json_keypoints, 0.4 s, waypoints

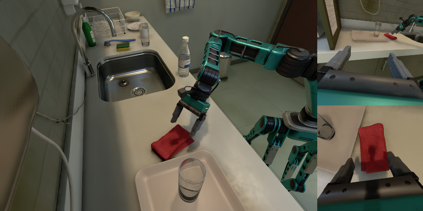R 335 -583 80, 48 -28 -83, -51 -86 0, 84. L 431 115 179, 30 -95 -11, -95 -30 -5, 94. Camera 748 -523 592, -68 -25 -69, -30 95 -5
{"right": {"points": [276.4, -548.6, 179.0, 360.9, -537.7, 79.7, 308.2, -627.7, 79.8]}, "left": {"points": [395.1, 228.8, 192.8, 376.7, 98.2, 176.7, 485.4, 132.0, 182.0]}}

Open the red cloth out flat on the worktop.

{"right": {"points": [313.5, -554.7, 163.5, 388.8, -564.6, 65.4, 354.9, -618.1, 65.2]}, "left": {"points": [395.1, 228.6, 193.0, 376.7, 98.1, 176.9, 485.4, 131.8, 182.1]}}
